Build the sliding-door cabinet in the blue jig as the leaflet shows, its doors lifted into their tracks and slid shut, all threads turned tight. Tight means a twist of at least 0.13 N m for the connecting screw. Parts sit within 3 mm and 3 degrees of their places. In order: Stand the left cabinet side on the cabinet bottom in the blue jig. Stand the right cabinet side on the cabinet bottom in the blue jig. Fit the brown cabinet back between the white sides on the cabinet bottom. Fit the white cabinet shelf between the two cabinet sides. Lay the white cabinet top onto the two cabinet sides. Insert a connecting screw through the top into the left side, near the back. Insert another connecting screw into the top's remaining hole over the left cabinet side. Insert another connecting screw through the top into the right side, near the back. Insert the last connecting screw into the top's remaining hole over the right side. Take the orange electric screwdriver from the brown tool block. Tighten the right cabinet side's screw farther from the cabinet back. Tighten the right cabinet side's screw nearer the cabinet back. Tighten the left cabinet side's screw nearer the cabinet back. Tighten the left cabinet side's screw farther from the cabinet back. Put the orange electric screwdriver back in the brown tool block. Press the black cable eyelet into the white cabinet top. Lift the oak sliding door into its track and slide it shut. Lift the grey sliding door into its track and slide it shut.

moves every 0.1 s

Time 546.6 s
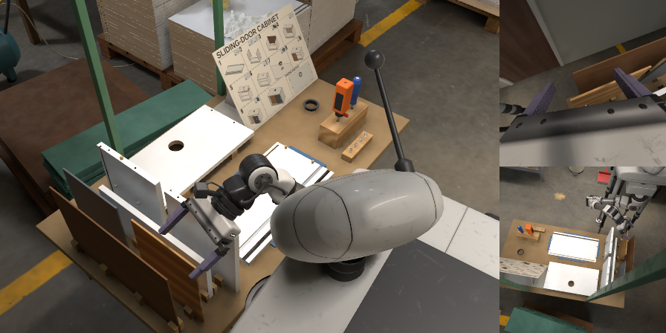C547 R466711381430557457442488580110e577735400

hold
R500498500
R500493500e500493500
R500486500e500486500
R500480500e500480500
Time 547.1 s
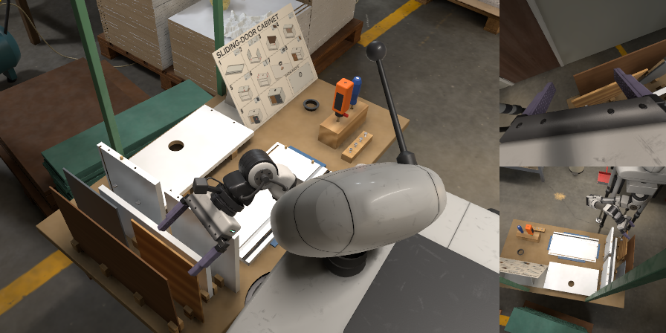C547 R466707381430557457442488580110e576732400

R500475500e500476502
R500474500e499475502
R500475500e500476501
R500478500e500478500
R500480500e500480499
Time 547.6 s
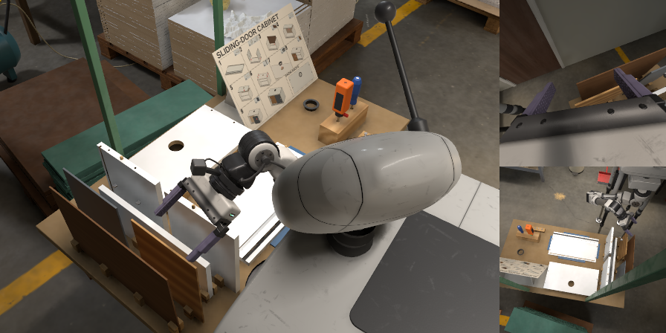C547 R466694381430557457442488580110e576720401

R500479500e500479500
R500479500e500479500
R500480500e500480500
R500480500e500480499
R500479500e500478499
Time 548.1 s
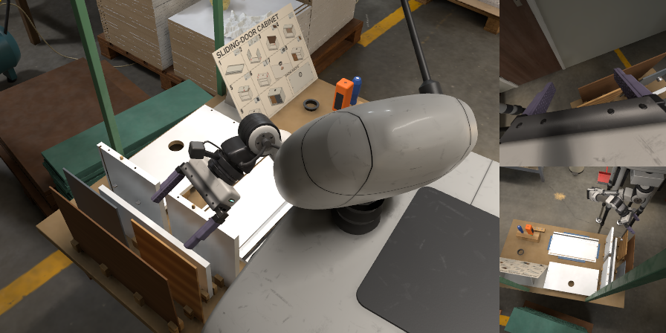C547 R466683381430557457442488580110e576709401

R500477500e500477500
R500478500e500478500
R500482500e500481499
R500488500e501487497
hold
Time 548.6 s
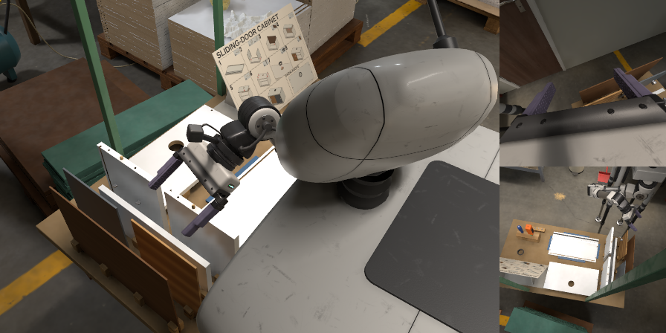C547 R466674381430557457442488580110e577699400

hold
hold
hold
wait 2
B496495499
B489488497
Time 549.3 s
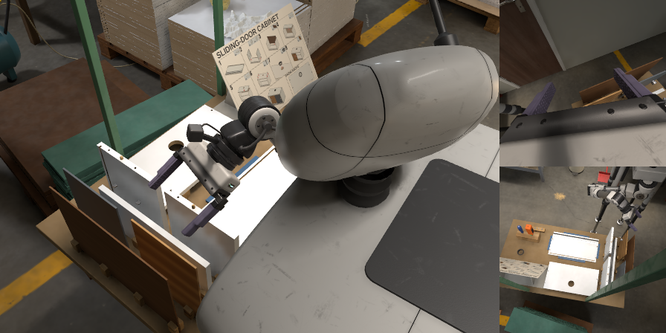C547 R466675381430557457442488580110e577699400

B480480495
B473473492
B468467491
B464463490
B462460490
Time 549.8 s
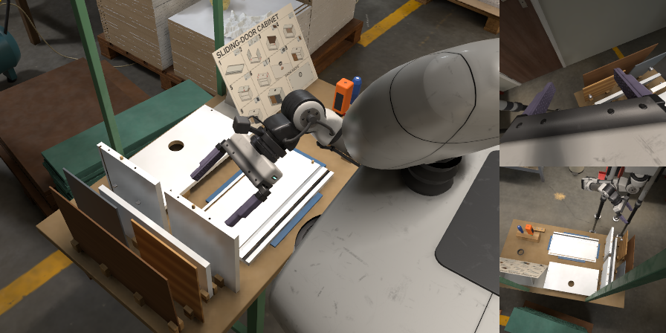C547 R488675387429557459444489582110e599699404

B461459489
B462460489
B465464490
B469468492
B475474493
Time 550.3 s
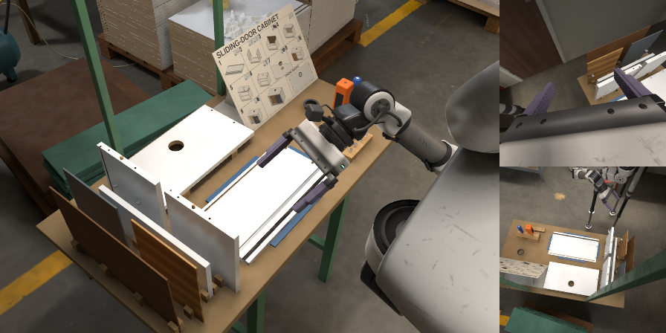C547 R518674395427557462447488584110e629699407

B481481495
B489489497
hold
hold
hold
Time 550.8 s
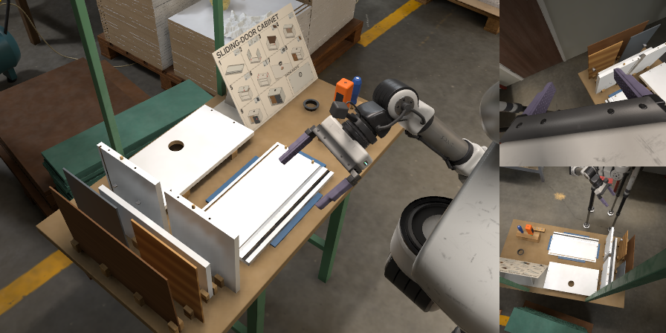C547 R526674396427557462448488584110e638699408

hold
hold
hold
hold
R489504511500504499500
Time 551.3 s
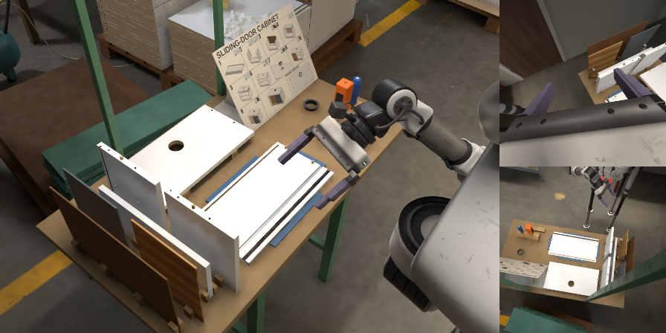C547 R526675397427557463448488585110e638699408

R478507522499508499500
R467511532499511498500
R462512538499513498500
R459513541499515498500
R459513542499515498500
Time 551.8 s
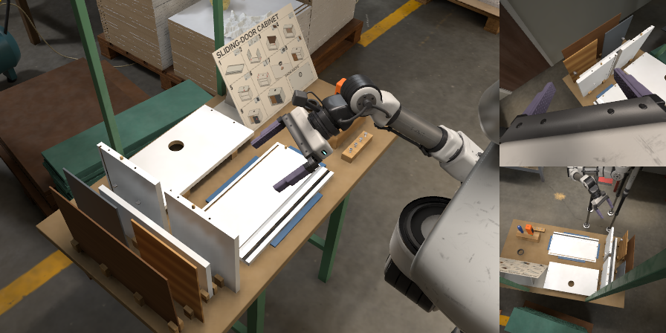C547 R509680415422559477467492594110e632694416

R459513542499515498500
R460513541499515498500
R459514540499516498500
R459515538498518497493
R462516531498519497500
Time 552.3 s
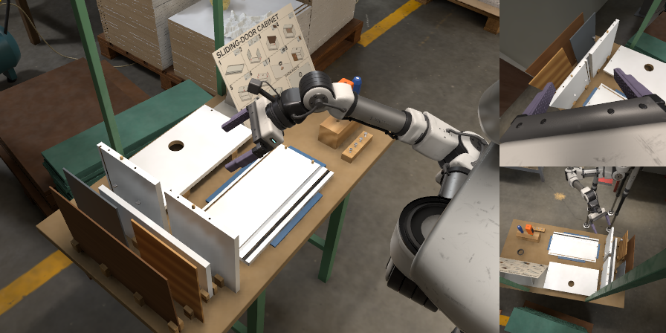C547 R488688435422562497493497600110e620685427

R467517522499520497484
R473518509499520497500
R479518498498520497484
R486518487498520497500
R492518478499520497486
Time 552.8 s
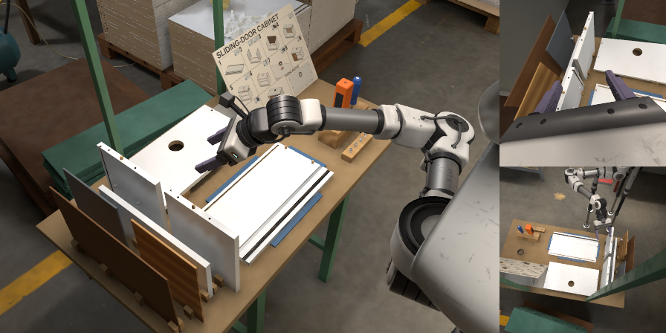C547 R477697436428567521527499596074e608677433

R496518470499520497500
R499518466498520497487
R500518464497520497500
R501517465498519497493
R501513471499516498500
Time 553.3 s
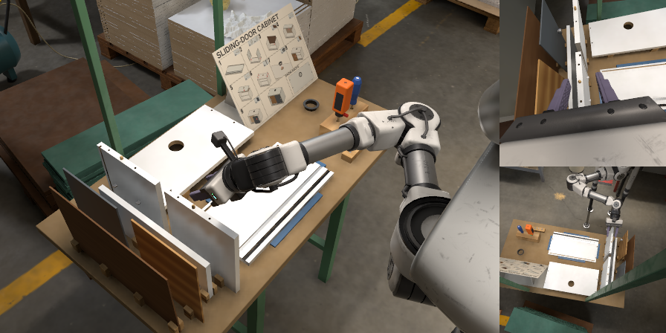C547 R477706418442571541557500582048e592675438

R501509479499511498500
R500505489499506499500
R500503496
hold
hold
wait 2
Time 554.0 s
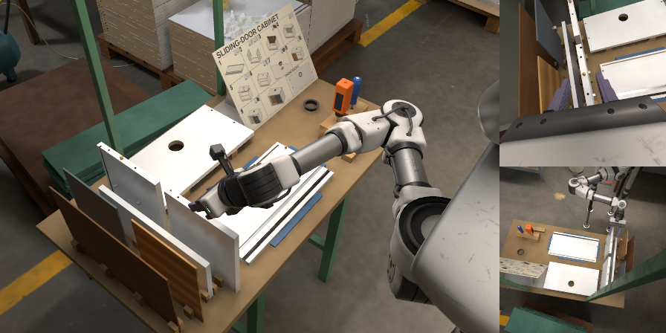C547 R477708414446572544564500577048e583674439

R497510502500500500495
R494521505500500500489
R491531507500499500500
R491533508500499500489
R492529507
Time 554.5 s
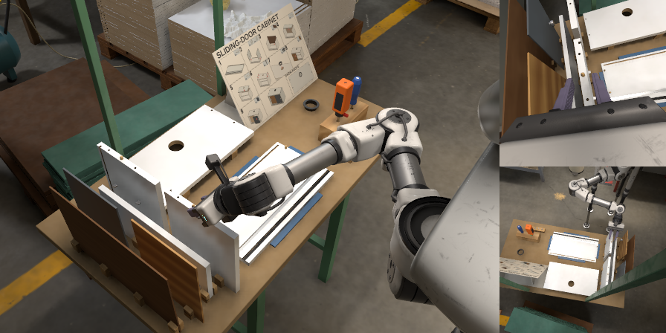C547 R474718417446572544563500578034e583680439

R493522505
R494517504
R495514504
R497508503
hold
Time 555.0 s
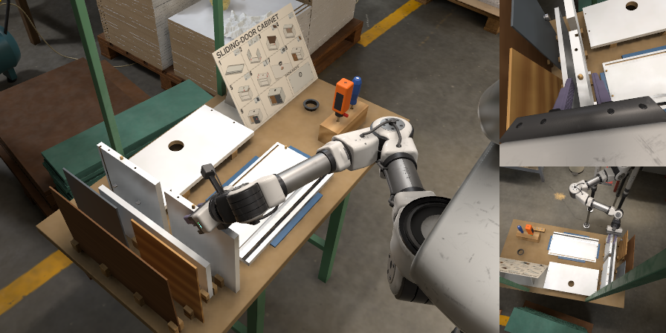C547 R471727419446572544563500578034e581685438

hold
R501500500500499500466
hold
hold
hold
